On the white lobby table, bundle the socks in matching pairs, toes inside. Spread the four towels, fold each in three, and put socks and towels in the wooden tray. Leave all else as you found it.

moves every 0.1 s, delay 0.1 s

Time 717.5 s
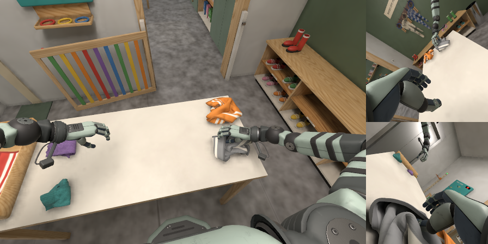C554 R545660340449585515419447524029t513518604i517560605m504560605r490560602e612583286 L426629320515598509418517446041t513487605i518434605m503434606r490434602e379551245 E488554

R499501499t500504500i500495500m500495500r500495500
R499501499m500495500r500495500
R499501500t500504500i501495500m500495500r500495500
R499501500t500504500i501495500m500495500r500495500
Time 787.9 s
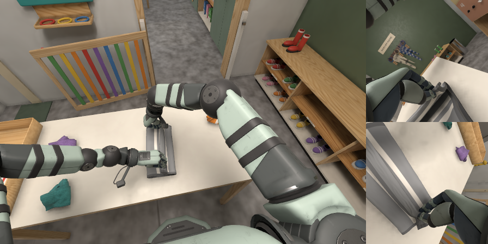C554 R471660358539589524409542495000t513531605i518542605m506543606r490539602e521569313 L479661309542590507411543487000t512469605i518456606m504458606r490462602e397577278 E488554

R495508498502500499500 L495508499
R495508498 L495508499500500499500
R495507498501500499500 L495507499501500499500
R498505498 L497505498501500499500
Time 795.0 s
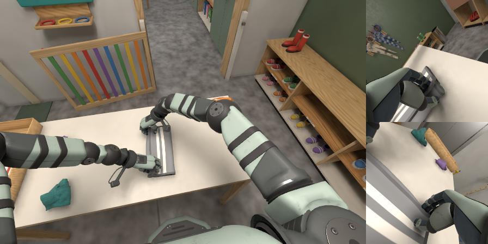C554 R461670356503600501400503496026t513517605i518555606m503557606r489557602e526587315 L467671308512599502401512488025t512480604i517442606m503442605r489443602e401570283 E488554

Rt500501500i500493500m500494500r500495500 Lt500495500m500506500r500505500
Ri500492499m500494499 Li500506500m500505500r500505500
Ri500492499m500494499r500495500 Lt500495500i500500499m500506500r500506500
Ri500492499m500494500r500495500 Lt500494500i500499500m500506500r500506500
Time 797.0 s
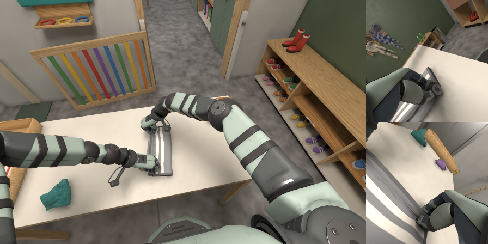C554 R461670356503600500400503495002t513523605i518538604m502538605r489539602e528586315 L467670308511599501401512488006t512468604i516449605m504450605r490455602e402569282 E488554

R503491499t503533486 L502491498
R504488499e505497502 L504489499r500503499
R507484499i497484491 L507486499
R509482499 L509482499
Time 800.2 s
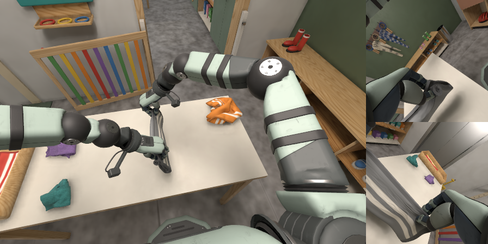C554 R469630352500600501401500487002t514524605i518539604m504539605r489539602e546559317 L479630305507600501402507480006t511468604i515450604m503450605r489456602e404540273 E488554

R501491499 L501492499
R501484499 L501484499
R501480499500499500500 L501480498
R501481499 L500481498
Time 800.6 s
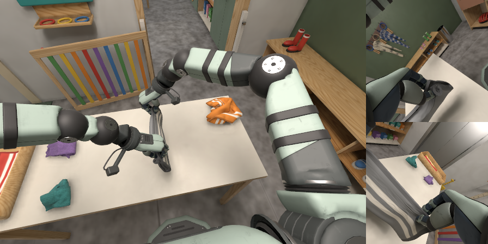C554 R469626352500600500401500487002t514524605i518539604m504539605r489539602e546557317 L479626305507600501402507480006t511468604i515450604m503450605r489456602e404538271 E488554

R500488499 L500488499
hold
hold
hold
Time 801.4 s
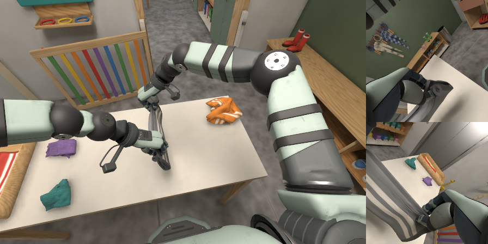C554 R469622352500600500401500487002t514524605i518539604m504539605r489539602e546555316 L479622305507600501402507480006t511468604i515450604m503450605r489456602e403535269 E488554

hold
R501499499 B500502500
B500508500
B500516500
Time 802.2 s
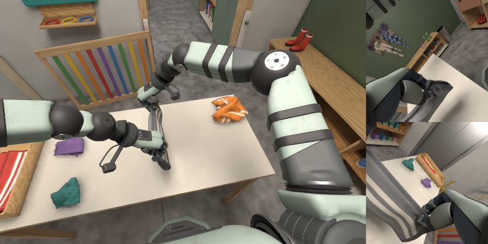C554 R469622352500600500401500487002t514524605i518539604m504539605r489539602e548554316 L478622305507600501402507480006t511468604i515450604m503450605r489456602e405535269 E488554

B501545500
B501550500
B500554499
B500558499
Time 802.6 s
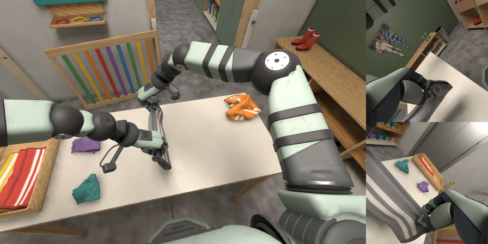C554 R469622352500600500401500487002t514524605i518539604m504539605r489539602e546555316 L479622305507600501402507480006t511468604i515450604m503450605r489456602e403535268 E488554

B500562499
B501563499
B501567499
B501569499
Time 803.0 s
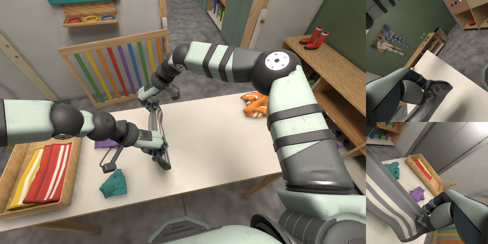C554 R469622352500600500401500487002t514524605i518539604m504539605r489539602e550555317 L479622305507600501402507480006t511468604i515450604m503450605r489456602e407535270 E488554

B500570499
B500570499
B500569499
B501569499
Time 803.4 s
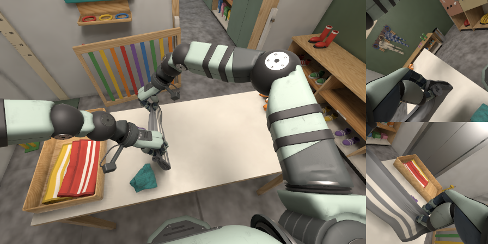C554 R469622352500600500401500487002t514524605i518539604m504539605r489539602e550555317 L479622305507600501402507480006t511468604i515450604m503450605r489456602e407535270 E488554

B501567499
B500565499
B500562499
B500559499
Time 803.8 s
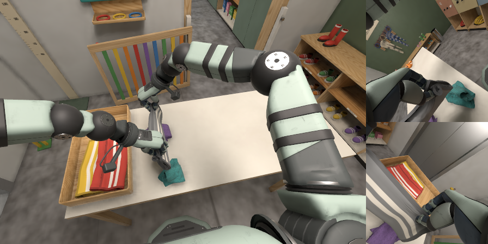C554 R469622352500600500401500487002t514524605i518539604m504539605r489539602e547555316 L479622305507600501402507480006t511468604i515450604m503450605r489456602e404535269 E488554

B501556499
B500551499
B500547500
B500541500
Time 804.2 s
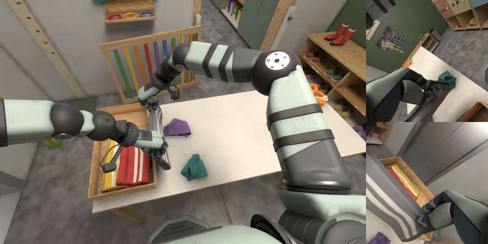C554 R469622352500600500401500487002t514524605i518539604m504539605r489539602e549555317 L479622305507600501402507480006t511468604i515450604m503450605r489456602e406535269 E488554

B501537499
B501531499
B500525500
B500519500
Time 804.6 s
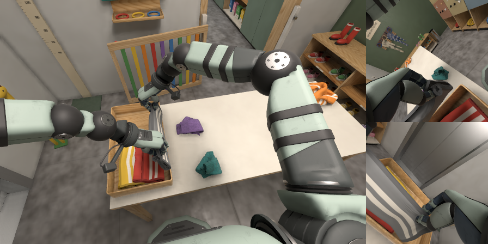C554 R469622352500600500401500487002t514524605i518539604m504539605r489539602e549555316 L479622305507600501402507480006t511468604i515450604m503450605r489456602e406535269 E488554

B500512500
hold
hold
hold
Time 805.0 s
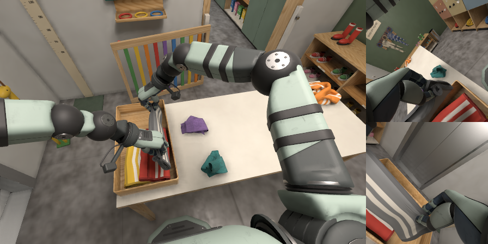C554 R469622352500600500401500487002t514524605i518539604m504539605r489539602e547555316 L479622305507600501402507480006t511468604i515450604m503450605r489456602e404535269 E488554

hold
hold
hold
hold
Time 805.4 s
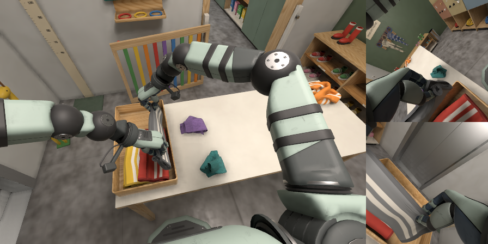C554 R469622352500600500401500487002t514524605i518539604m504539605r489539602e546554316 L479622305507600501402507480006t511468604i515450604m503450605r489456602e403535269 E488554

hold
hold
hold
hold
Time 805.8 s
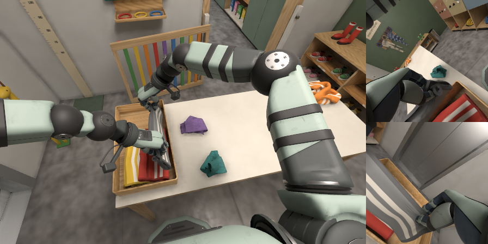C554 R469622352500600500401500487002t514524605i518539604m504539605r489539602e546555316 L479622305507600501402507480006t511468604i515450604m503450605r489456602e403535269 E488554

hold
E505502
E524506
E549512
E566515
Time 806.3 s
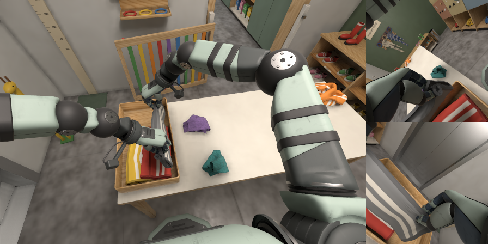C555 R475622354500600500400500492002t514524605i518539604m504539605r489539602e550554314 L482622306507600501401507485006t511468604i515450604m503450605r489456602e405535274 E491555

E562514
hold
hold
hold
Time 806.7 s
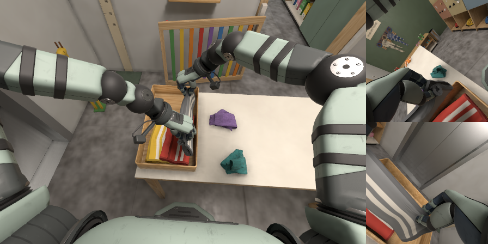C558 R504621357500600500401500515002t514524605i518539604m504539605r489539602e568553300 L500621309507600499401507508006t511468604i515450604m503450605r489456602e418534295 E504558

hold
hold
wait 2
R500509498 L499509498
R499519498 L498519498
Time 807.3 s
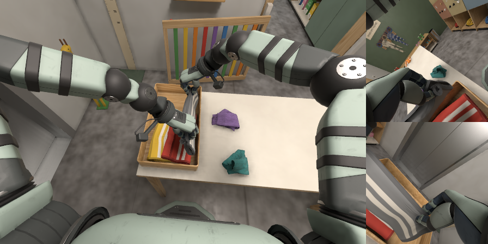C558 R506621357500600500401500516002t514524605i518539604m504539605r489539602e569553299 L501621309507600499401507509006t511468604i515450604m503450605r489456602e419534296 E505558

R499524498 L497524498
R499524498500501500500 L497524499
R499524498 L496524498
R499522497 L496522497
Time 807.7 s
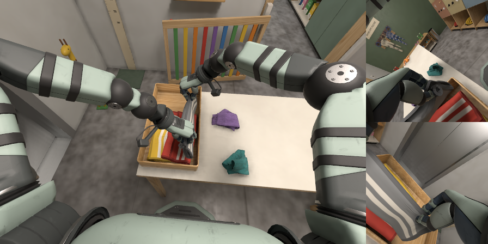C558 R505630356500600500401500517002t514524605i518539604m504539605r489539602e569558301 L500630309507600499401507509006t511468604i515450604m503450605r489456602e420539300 E505558

R497518498500500500500 L496518497
R496515498 L496514498
R495512499 L495513499
R495512500 L494512500
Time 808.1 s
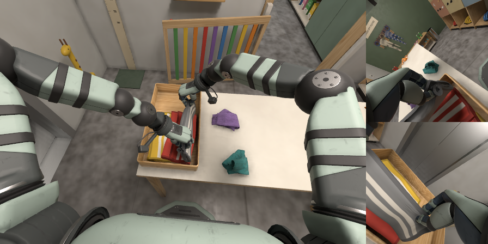C558 R504638356500600500401500517002t514524605i518539604m504539605r489539602e568563302 L498639308507600499401507509006t511468604i515450604m503450605r489456602e420544302 E505558

R494510500 L494510500
R493508500 L493509500
R492508499 L492509499
R491508499 L492508499
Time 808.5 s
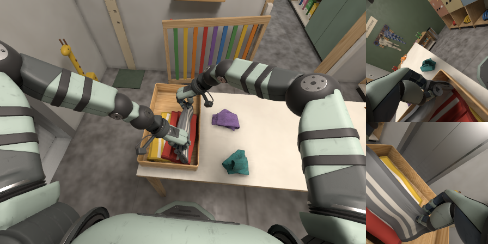C558 R501643356500600500401500517002t514524605i518539604m504539605r489539602e564567303 L495644309507600499401507509006t511468604i515450604m503450605r489456602e418548303 E505558

R492508500 L492508500
R492508500 L492508500
R492508499 L492508499
R493508499 L492508500
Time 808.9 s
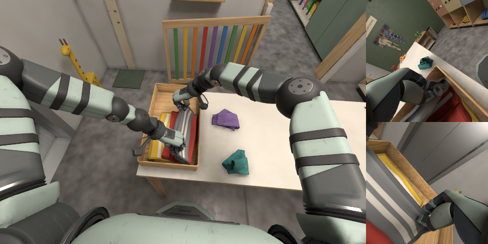C558 R497647357500600500401500517002t514524605i518539604m504539605r489539602e560570304 L492648309507600499401507509006t511468604i515450604m503450605r489456602e416550303 E505558

R493509499 L492509500
R493508500 L493508499
R493508499 L493508499
R494507499 L493508500
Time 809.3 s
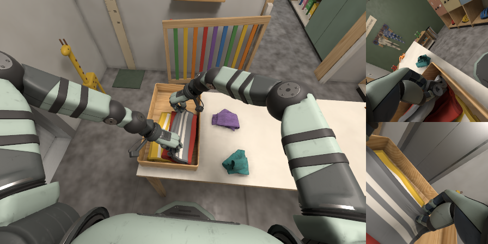C558 R494651357500600500401500517002t514524605i518539604m504539605r489539602e557572304 L489651309507600499401507509006t511468604i515450604m503450605r489456602e415552303 E505558

R494507499 L494508500
R493507500 L494507500
R493508499 L494507499
R494507499 L494507499
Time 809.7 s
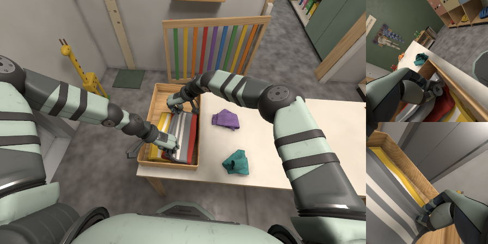C558 R491654357500600500401500517002t514524605i518539604m504539605r489539602e553575304 L485655310507600499401507509006t511468604i515450604m503450605r489456602e413555303 E505558

R497504499 L496505499
hold
hold
hold
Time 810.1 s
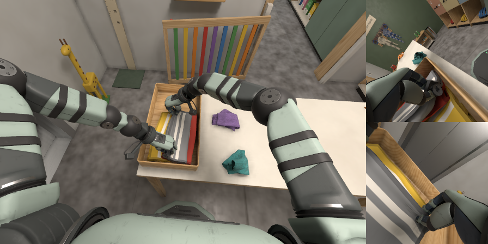C558 R489656357500600500401500517002t514524605i518539604m504539605r489539602e551577304 L484657310507600499401507509006t511468604i515450604m503450605r489456602e413556303 E505558

hold
hold
Rt502531487m500491495 L500499499t505472486
R500499499t501522492i499494496m499500498r499507501 Lt504483492i502507497m500503498r500496500e496503499
Rt499502499i500513502m499514501r498519502 L500498499t502505499i502493500m500490500r500487501
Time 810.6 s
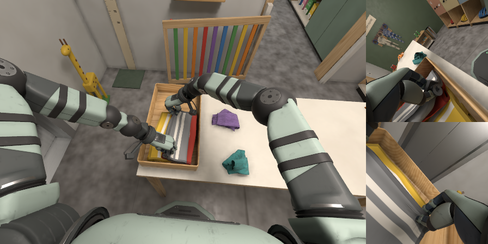C558 R489656358500600500401500517002t514524605i518540605m504540606r489540602e551577304 L483657310507600499401507509006t511468604i516449604m503450605r489456602e412556303 E505558

R499499498t499487500i501525501m499526500r498528501 L499498499t501520501i502483501m500483501r500477501
R499498498t499482500i500526500m500528500r500524500 L499498499t500523500i501483501m501485500r501482500
R499497499i498519499m500517499r502513498 L499498499t500521500i500487500m500489500
R499497499t500493500i498509499r502505498 L499498499t500508500i500495500r500494499
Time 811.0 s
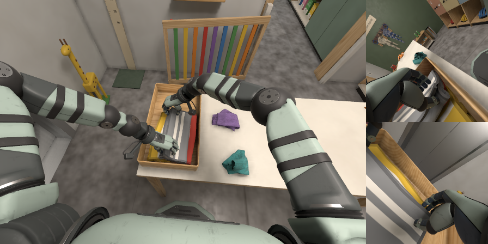C558 R488656358500600500401500517038t513514605i519564606m503565606r488566604e551577304 L483657310507600499401507509039t512486605i518434605m503435605r490435602e411556303 E505558

R499497499i499503500 L498497499i500499500m500498500
R499497499 L498497499i500501500
R498496499r500501500 L498497500t500499500
R499494498i500499500 L499495500
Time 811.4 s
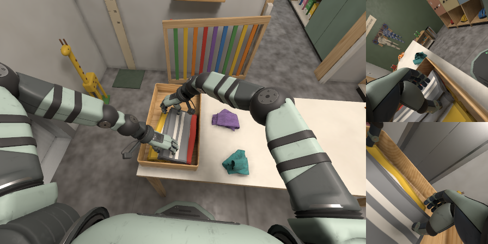C558 R488655358500600500401500517046t513510605i517569605m503568605r489568602e550576304 L482656310507600499401507509047t512491605i518431605m503432605r489431602e410556302 E505558

R499491498 L499492499
R500490499 L499490499
R500490499 L499490499
R500490498 L499490499
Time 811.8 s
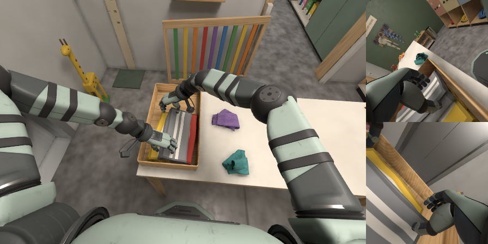C558 R487652358500600500401500517046t513510605i517568605m503568605r489569602e550574304 L481652310507600499401507509046t512490605i518431605m503432605r489431602e409553301 E505558

R501488498 L499489499
R508482497e510492500 L499482500
R516476494 L498476500
R521472493 L499472500
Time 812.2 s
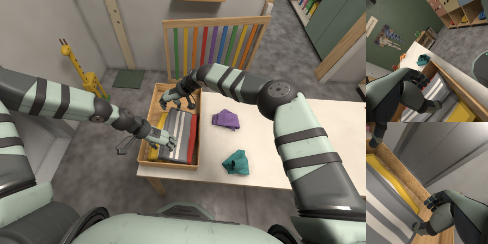C558 R490644357500600500401500517046t513510605i517568605m503568605r489569602e555569304 L480645310507600499401507509046t512490605i518431605m503432605r489431602e407548296 E505558

R522471492 L499472500
R521472493 L498472500
R519474493 L497474500
R512483495 L498484500
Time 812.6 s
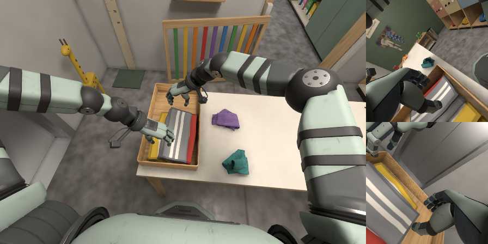C558 R497634355500600500401500517046t513510605i517568605m503568605r489569602e563562303 L479634311507600499401507509046t512490605i518431605m503432605r489431602e404542292 E505558

L500494500
hold
hold
hold
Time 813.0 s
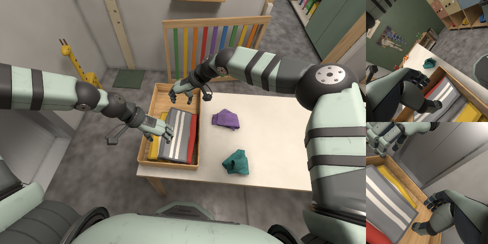C558 R499631354500600500401500517046t513510605i517568605m503568605r489569602e566559302 L479632311507600499401507509046t512490605i518431605m503432605r489431602e404540290 E505558

hold
B500498500
B500494500
B500488500
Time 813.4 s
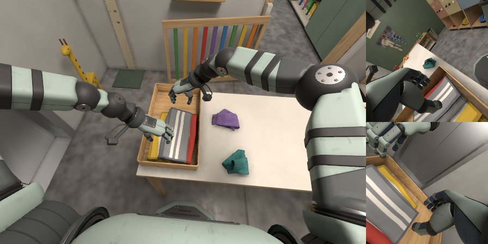C558 R499631354500600500401500517046t513510605i517568605m503568605r489569602e566559302 L479632311507600499401507509046t512490605i518431605m503432605r489431602e404540290 E505558

R503499499 B500481500
B500474500
B500467500
B500461500
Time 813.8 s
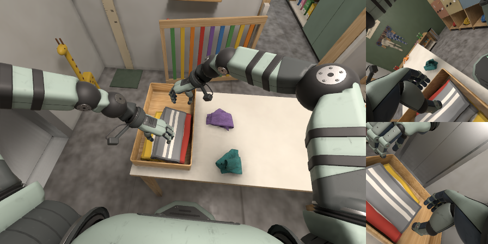C558 R500631354500600500401500517046t513510605i517568605m503568605r489569602e566559302 L480632311507600499401507509046t512490605i518431605m503432605r489431602e403540290 E505558

B500456500
B500450500
B500445500
B500442500
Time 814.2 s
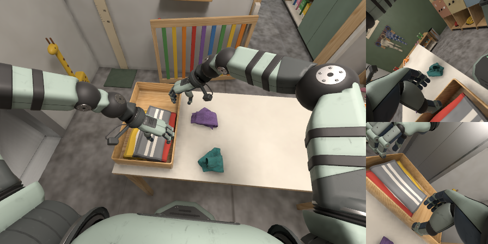C558 R499631354500600500401500517046t513510605i517568605m503568605r489569602e567559301 L479632311507600499401507509046t512490605i518431605m503432605r489431602e405540290 E505558

B500437500
B500434500
B500431500
B500429500
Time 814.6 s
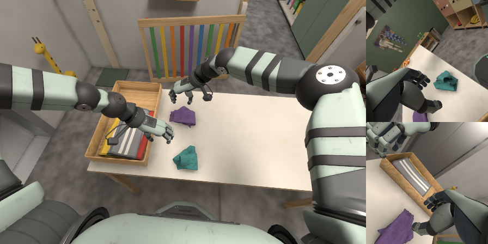C558 R499631354500600500401500517046t513510605i517568605m503568605r489569602e563559302 L479632311507600499401507509046t512490605i518431605m503432605r489431602e400540290 E505558

B500427500
B500426500
B500426500
B500425500
